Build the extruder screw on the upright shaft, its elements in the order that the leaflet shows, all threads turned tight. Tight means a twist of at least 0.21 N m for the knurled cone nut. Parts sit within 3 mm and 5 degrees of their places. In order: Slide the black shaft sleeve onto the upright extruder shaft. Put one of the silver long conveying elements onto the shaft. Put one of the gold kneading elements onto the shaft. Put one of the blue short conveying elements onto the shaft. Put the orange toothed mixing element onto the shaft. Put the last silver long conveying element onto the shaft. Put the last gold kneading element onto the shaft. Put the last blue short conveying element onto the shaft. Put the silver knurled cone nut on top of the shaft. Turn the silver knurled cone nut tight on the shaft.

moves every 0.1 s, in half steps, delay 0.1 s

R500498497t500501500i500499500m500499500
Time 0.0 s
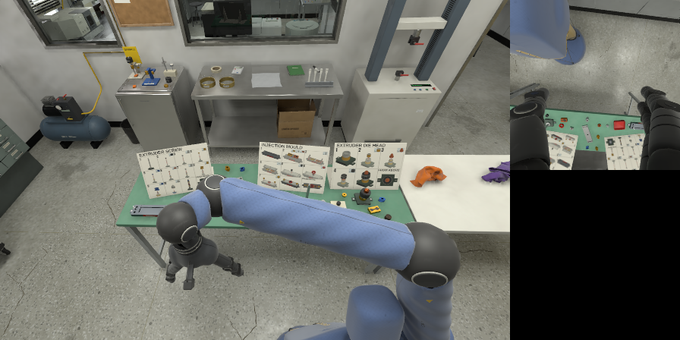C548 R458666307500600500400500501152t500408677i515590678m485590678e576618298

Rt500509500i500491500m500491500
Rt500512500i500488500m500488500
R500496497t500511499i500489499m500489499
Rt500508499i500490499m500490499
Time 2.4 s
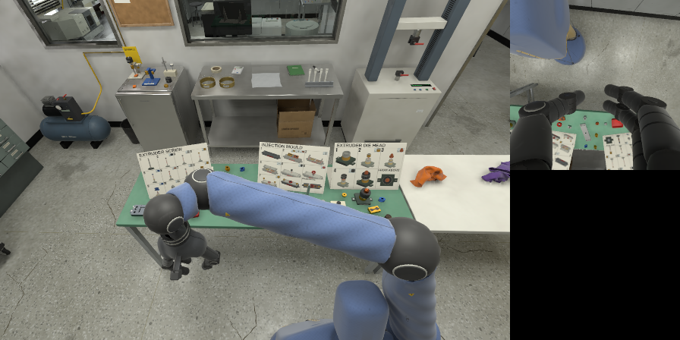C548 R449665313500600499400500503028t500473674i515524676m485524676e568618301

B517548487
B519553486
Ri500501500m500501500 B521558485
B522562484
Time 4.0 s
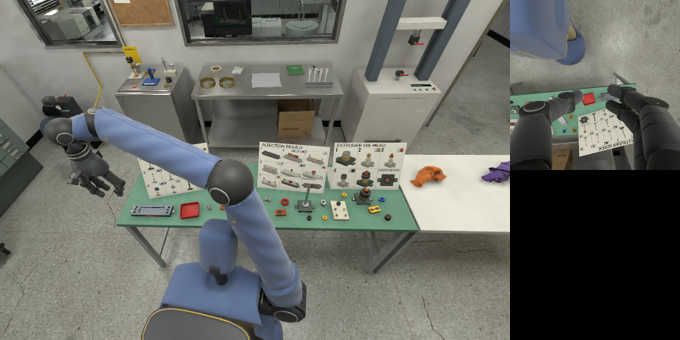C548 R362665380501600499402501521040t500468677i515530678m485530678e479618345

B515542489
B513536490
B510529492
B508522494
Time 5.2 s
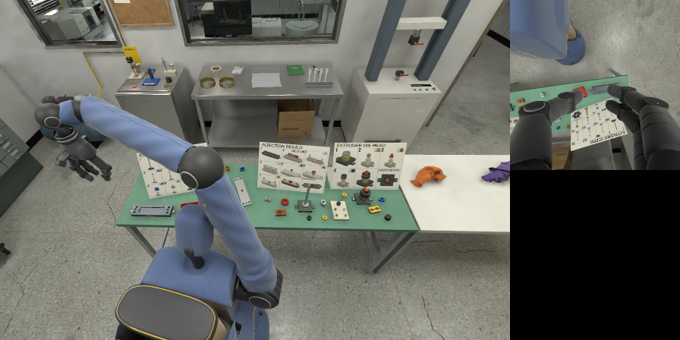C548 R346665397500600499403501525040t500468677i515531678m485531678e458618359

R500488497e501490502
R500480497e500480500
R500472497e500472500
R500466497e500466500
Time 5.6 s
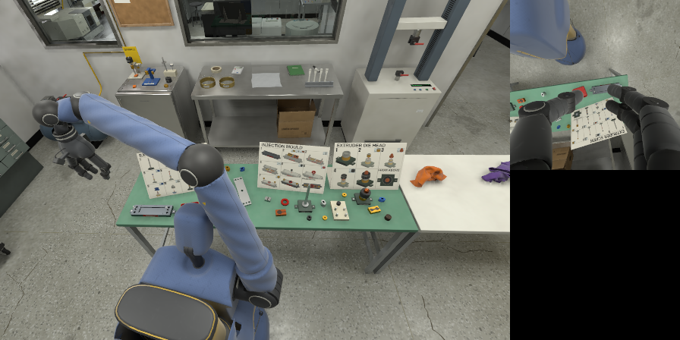C548 R346662397500600499403500525040t500468677i515531678m485531678e458616359

R500456497e501460502
R500448497e502458506
R500446497e503460510
R500448497e502460509
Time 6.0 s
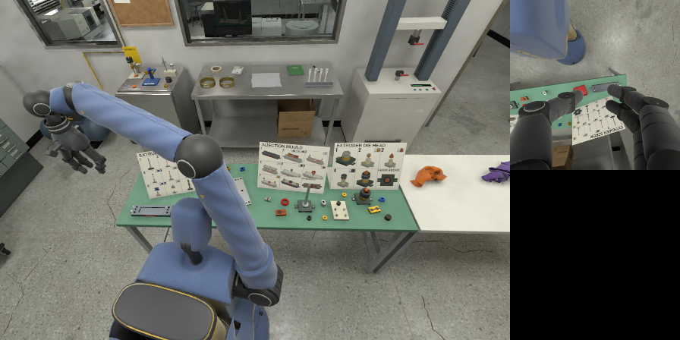C548 R346653397500600499403500525040t500468677i515531678m485531678e458608359

R499456496e500458503
R499458496e499456498
R499458496e499456498
R500454497e500456500
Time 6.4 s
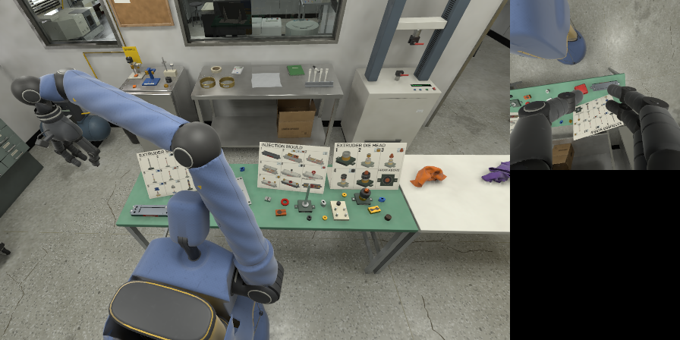C548 R346643397500600499403501525040t500468677i515531678m485531678e459599360

R500454497e501456502
R500452497e501456502
R500456497e500456500
R500454497e501456502
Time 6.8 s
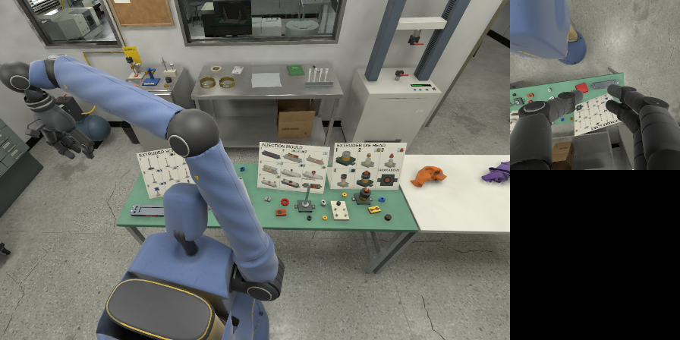C548 R346634397500600499403501525040t500468677i515531678m485531678e459590360

R500456497e500456500
R500454497e501458502
R499456496e501458502
R499458496e500458500
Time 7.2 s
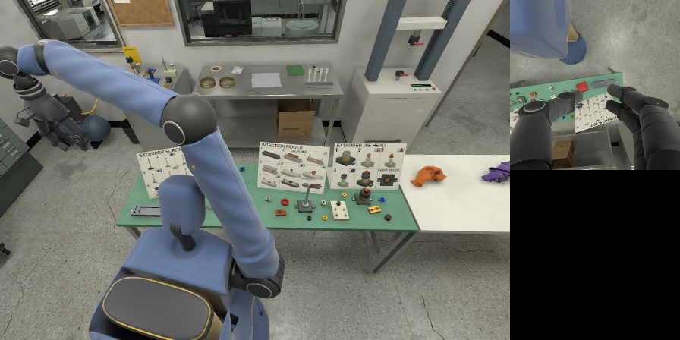C548 R346625397500600499403501525040t500468677i515531678m485531678e459581360

R500456497e500458500
R500456497e501458502
R500456497e500458503
R500456497e500456503
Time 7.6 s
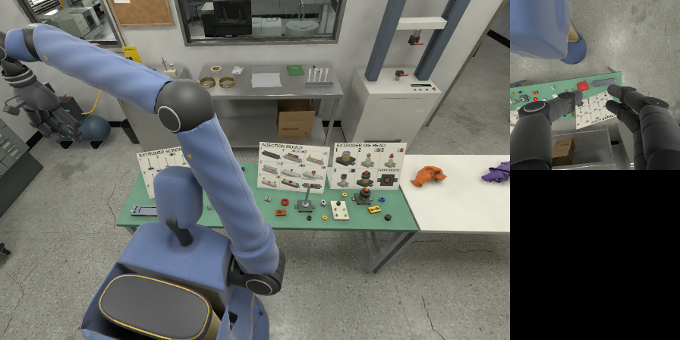C548 R346616397500600499403501525040t500468677i515531678m485531678e459572360

R500456497e500456500
R499458496e500458500
R501454494e501458502
R502454496e501458502
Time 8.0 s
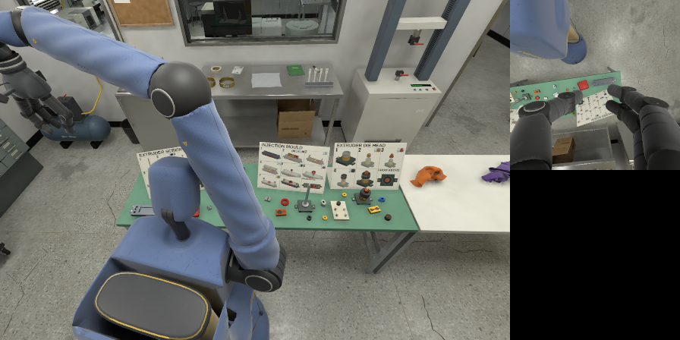C548 R346607397500600499403501525040t500468677i515531678m485531678e459563360

R500456497e501458502
R500456497e498458501
R500458497e500458500
R500458497e500458500
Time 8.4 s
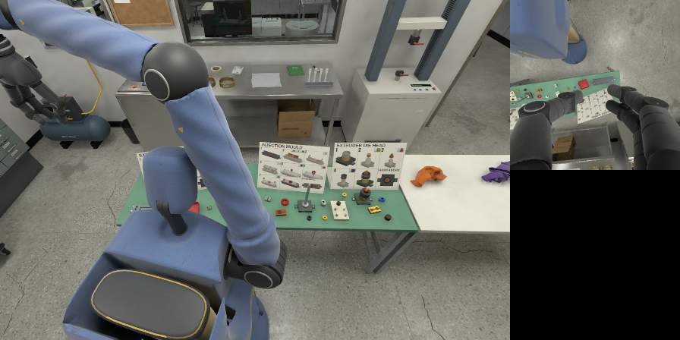C548 R346598397500600499403500525040t500468677i515531678m485531678e459554360

R499462496e498458497
R499470496e495456491
R500478497e497468492
R500486497e500486500
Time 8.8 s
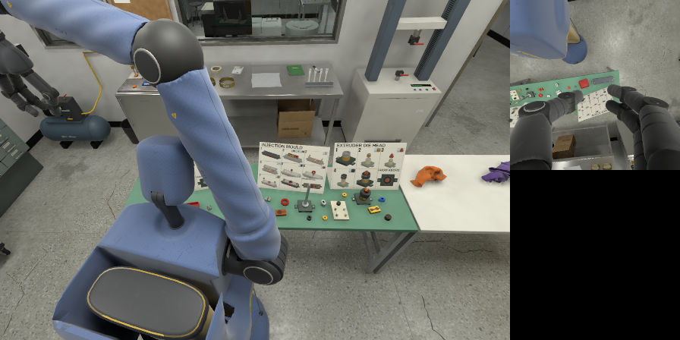C548 R346591397500600499403501525040t500468677i515531678m485531678e458545359

Re501500504
hold
hold
hold
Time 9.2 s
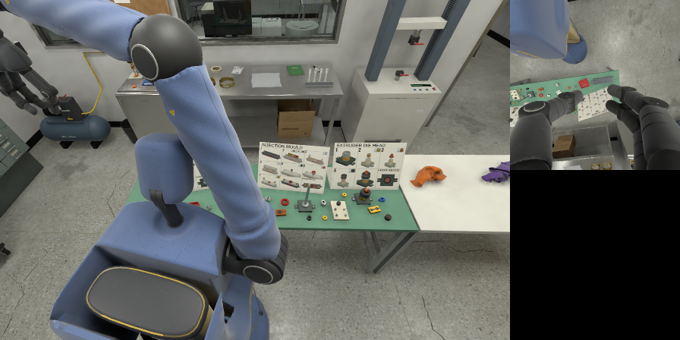C548 R346590397500600499403501525040t500468677i515531678m485531678e458543359

hold
hold
R502498499500502500500
R506496501498504501500
R510496503498506501500
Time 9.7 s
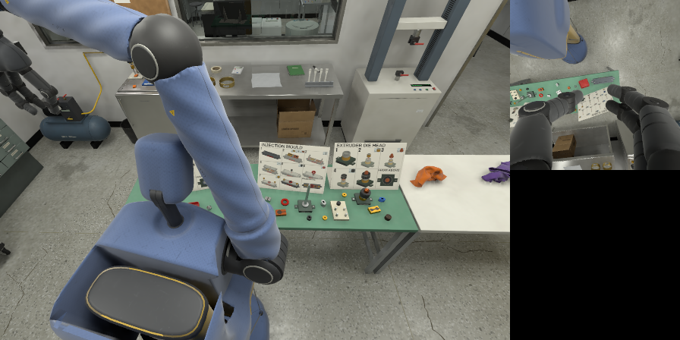C548 R346590397500600499403501526040t500468677i515531678m485531678e458543359

R513496507497510502500
R517496509496512501500
R521496514494516502500
R525496516494518502500
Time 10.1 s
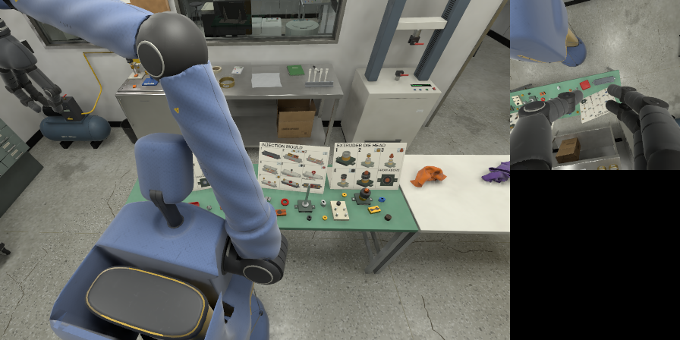C548 R348590399499600497405500532040t500468677i515531678m485531678e461542360

R529496521492522503500e535494506
R533498523492524503500
R537498527491528505500
R539498530490530503500
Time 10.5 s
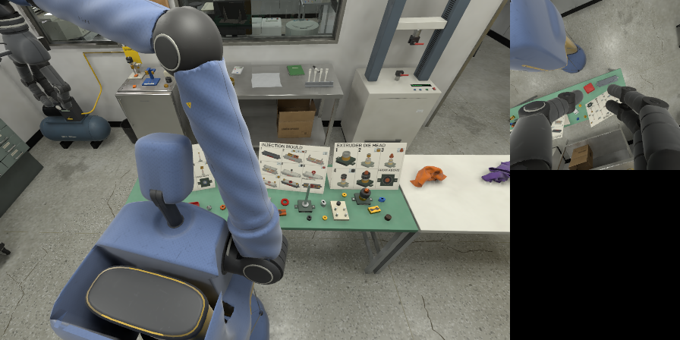C548 R354590404496600492411501546040t500468677i515531678m485531678e468541362

R544500534490532503500
R548504539487536503500
R551506539485538504500e564496516
R556510545485540504500e568498516
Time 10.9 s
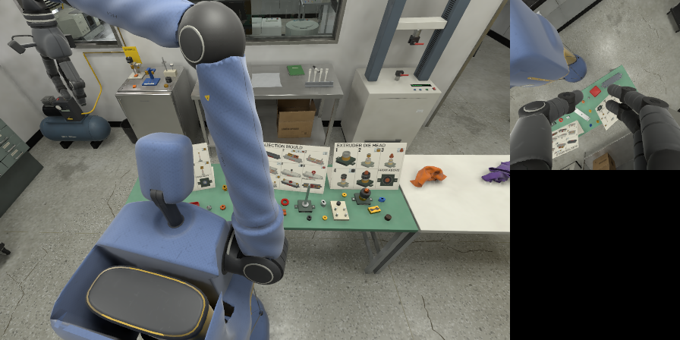C548 R363590411491598485425504566040t500468677i515531678m485531678e479541367

R560512547484542502500e569500517
R565516551484546502500e572504520
R569522556483548501500e574506521
R571528559480550500500
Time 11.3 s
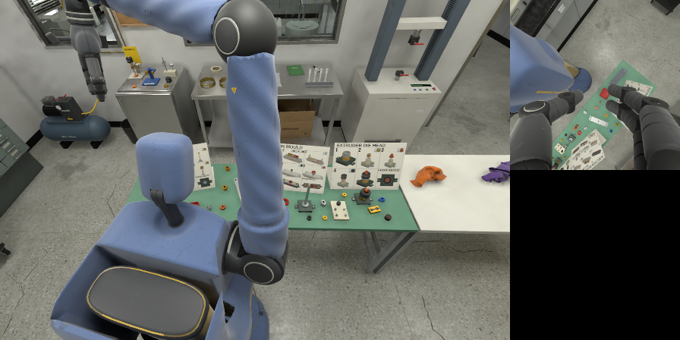C548 R376593422483596476449512585040t500468677i515531678m485531678e494541371

R575534558480550500500
R580540560480552500500
R585546560478554497500
R590554560476556496500e590522521
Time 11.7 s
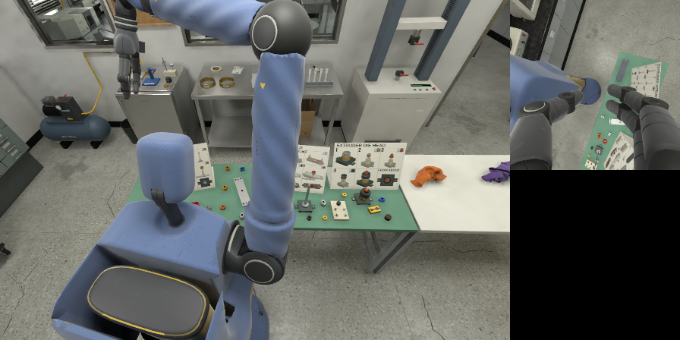C548 R392601434473591470483526595040t500468677i515531678m485531678e511543376

R593564557475556494500
R597572553474556495500
R599580552472558494500
R602588547471558489500e589534514
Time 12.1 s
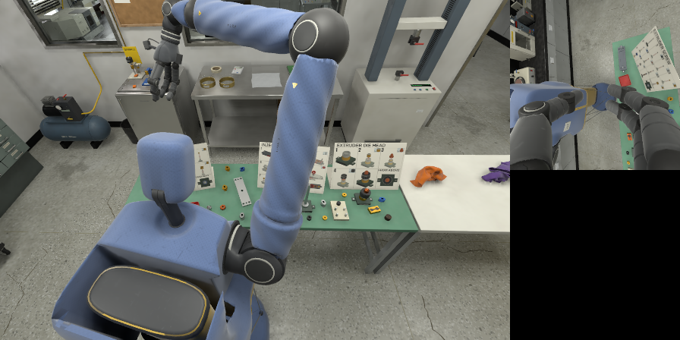C548 R412614447462586466522544587040t500468677i515531678m485531678e531549380

R606596539470556488500e591538513
R607598530470556488500e592542507
R605590524468560485500
R602576517465564481500
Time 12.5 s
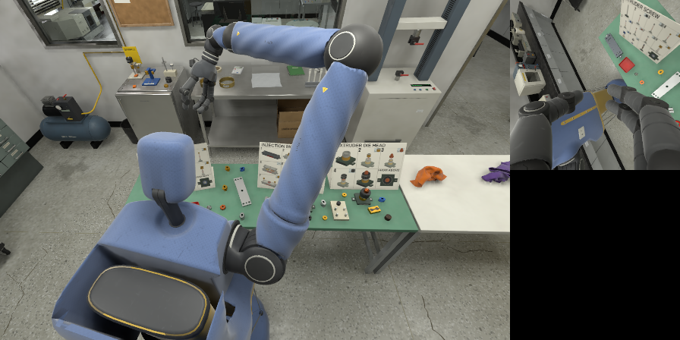C548 R435634456453581464557559558040t500468677i515531678m485531678e551558383

R597564511464564480500
R593560506464566480500
R592562507463570478500e579544481
R591566510464576477500e578544477
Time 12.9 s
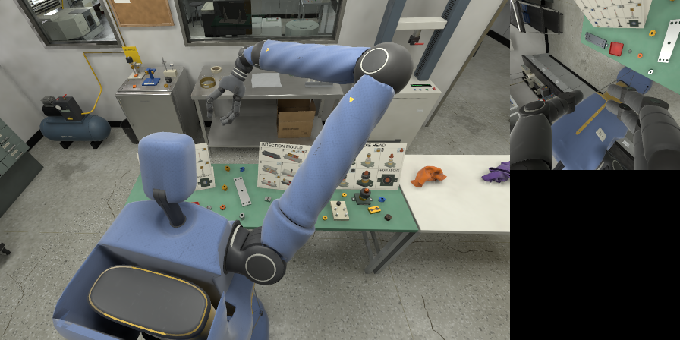C548 R456649459447578466580559508040t500468677i515531678m485531678e569567381

R591568510466578476500
R592570504466578476500
R593572499466576476500
R593574493466576476500e563542464
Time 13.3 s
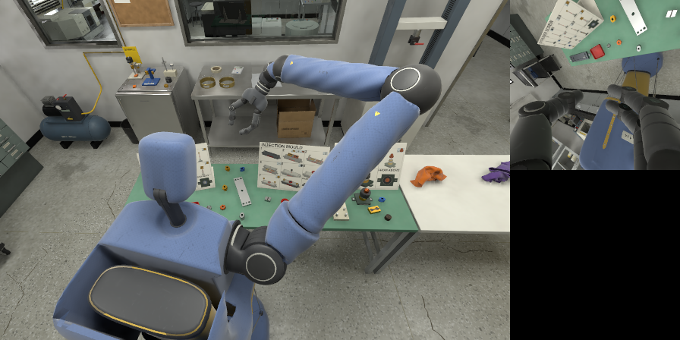C548 R477664462443579477576540448040t500468677i515531678m485531678e586576375

R594576487466574476500e563546464
R595576479467572477500e559546462
R593574476469570476500e552540462
R592574472472568477500e547540463
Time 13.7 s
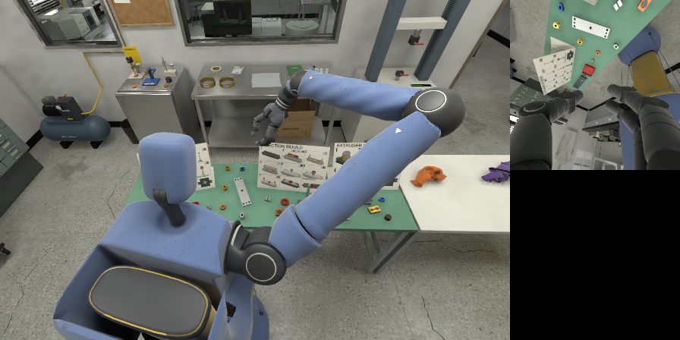C548 R498681460445583487539512409040t500468677i515531678m485531678e600586367

R588570470474566477500e543540464
R586564471478564474500e539534462
R584558468480562475500e533532464
R583556466482560476500e531532465
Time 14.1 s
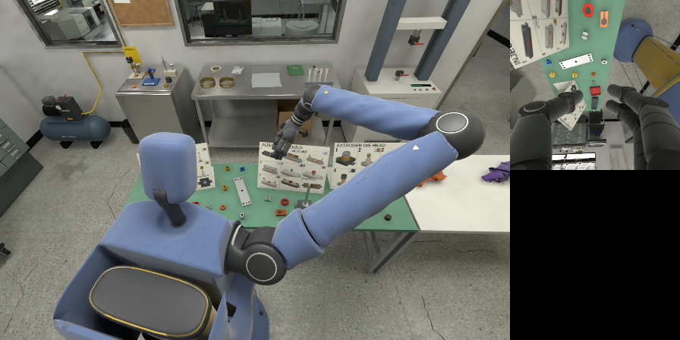C548 R518696454454589495491490401040t500468677i515531678m485531678e610595358

R579552464483556478500e530532467
R575550462486552478500e527532469
R570546460487550477500e525530470
R566540458488546479500e523530474
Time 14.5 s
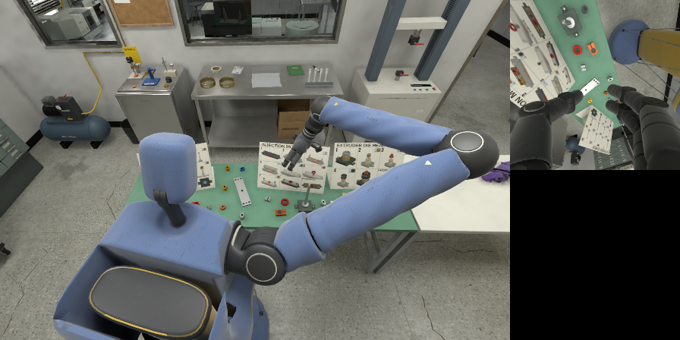C548 R536709447467594501449483416040t500468677i515531678m485531678e617603350

R564536458490544480500e522530473
R558534460491540482500e519528475
R553532461492536483500e517528479
R549526462492534483500e517526479
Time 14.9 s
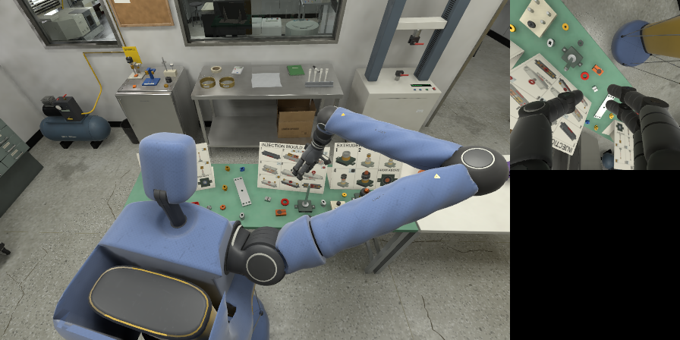C548 R551718438480598502423486438040t500468677i515531678m485531678e622610343

R544522466495530484500e514524482
R538520468496526485500e512524483
R533516471496522488500
R529514472497522490500
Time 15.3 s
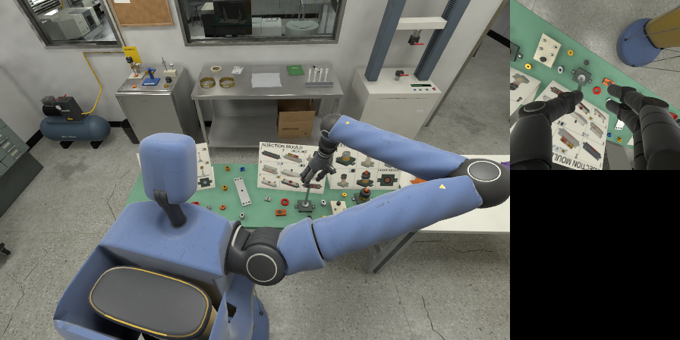C548 R561724431491600502409492458040t500468677i515531678m485531678e625615339

R524510476497518490500
R518508481498514491500
R515506486499512493500
R510504487498508494500
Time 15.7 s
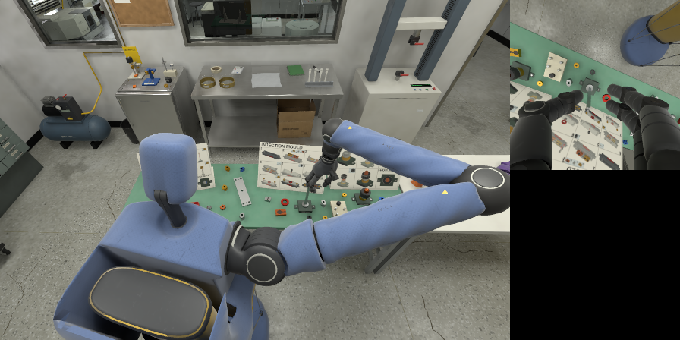C548 R568727426497600501404497471040t500468677i515531678m485531678e627618336

R505500491499504496500
hold
R498498497500502500500
hold
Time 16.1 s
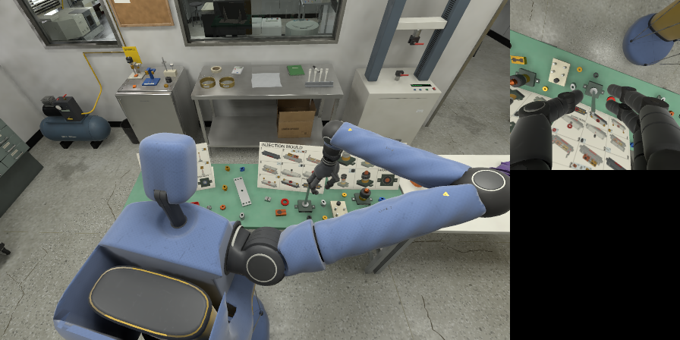C548 R570728424500600500403500475040t500468677i515531678m485531678e627618335

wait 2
R497496500
hold
R496496501
R494494499
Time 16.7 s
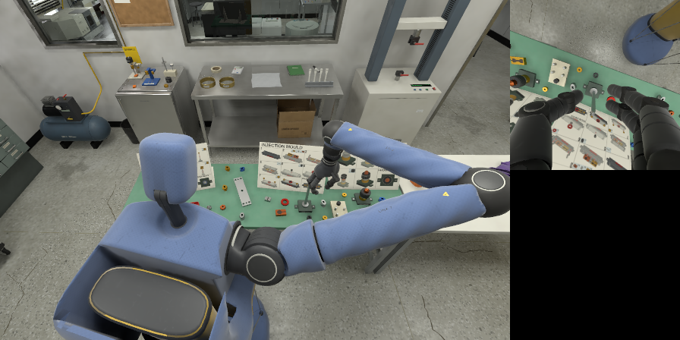C548 R570728424500600500403500476040t500468677i515531678m485531678e627618335

R494496499
hold
hold
R497496500
R500496503
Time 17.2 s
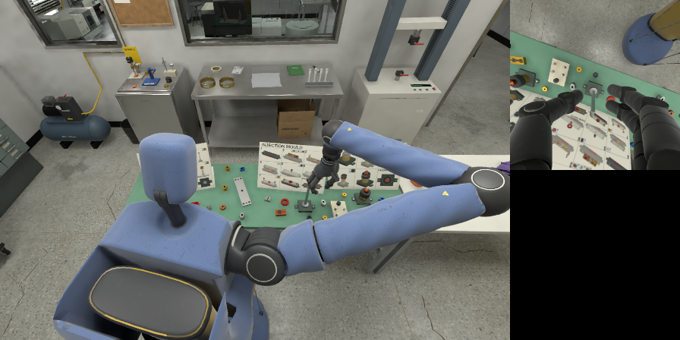C548 R569727424500600500403500476040t500468677i515531678m485531678e627618335

R501502507
R499530508
R496562505
R491588502
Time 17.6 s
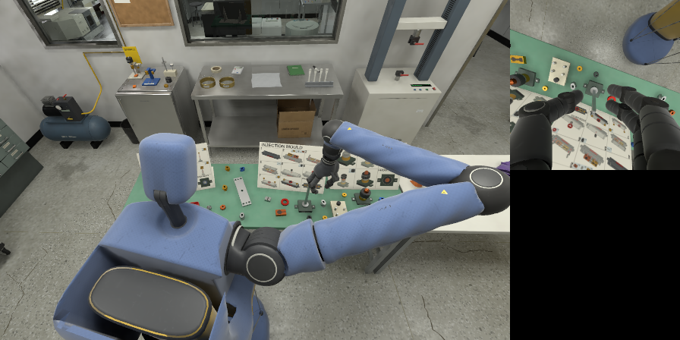C548 R570730426500600500403500476040t500468677i515531678m485531678e627619337

R489602499e510542533
R489608499502500499500e508540537
R490608500e508544539
R492608503e508550539
